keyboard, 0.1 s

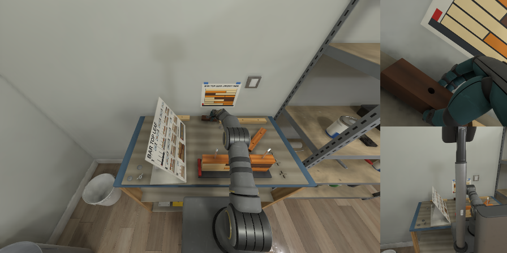R 164 671 719, -20 96 21, 13 -19 97, 35, tips 13 14 104, 18 62 105, 3 62 105. Base. Head 0 47. Camera 713, 0 73 68, 100 0 0

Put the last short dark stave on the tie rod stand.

> r8 s1 x15
